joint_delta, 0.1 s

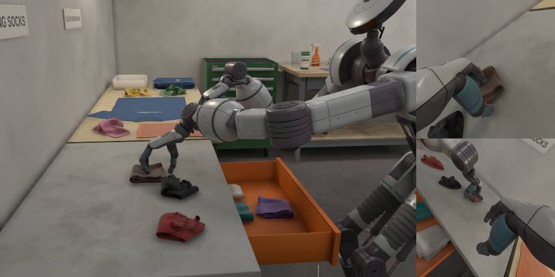R joints 51 30 10 122 -131 98 172, 671 -335 954, 13 6 -99, 90 42 14, 65, tips 21 15 153, 30 101 154, 6 101 155. L joints 110 16 -93 79 39 -67 76, 902 -90 829, 10 1 -99, -99 0 -10, 65, tips 21 -15 153, 30 -101 154, 6 -101 155. Torso joints 394. Base. Camera 906 1321 1394, -13 -94 -30, -99 13 1

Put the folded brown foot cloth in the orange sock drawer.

R501500500500500500500499t500500500i500499500m500499500 L499516498551494473524499t500500500i500501500m499501499 B500500500
